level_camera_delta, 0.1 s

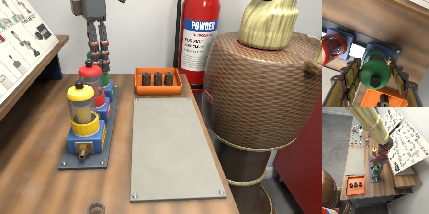R -171 257 649, 0 100 0, -46 0 89, 60. Camera 1242, 2 53 85, 100 -3 0

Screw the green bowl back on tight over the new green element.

R500500500500443501500
